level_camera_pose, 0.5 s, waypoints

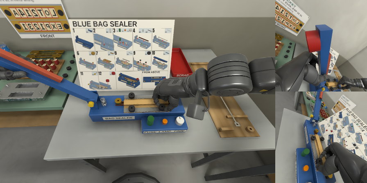R 93 359 231, 0 100 0, -79 0 61, 10, tips 15 29 124, 15 64 125, 7 44 64, -10 42 57, -22 41 52. L -292 204 246, 98 17 4, 4 0 -100, 16, tips 15 -24 124, 15 -66 126, 6 -45 62, -10 -43 55, -22 -41 51. Base. Head -4 40. Camera 447, 1 77 64, 100 -1 0
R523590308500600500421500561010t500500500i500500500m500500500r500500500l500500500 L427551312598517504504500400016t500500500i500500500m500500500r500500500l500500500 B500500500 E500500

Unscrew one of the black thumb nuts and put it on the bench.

R523590308500600500445500584014t500497500i500503501m499501499r500500499l500501499 L427551311598517504504500400001t503485497i502515496
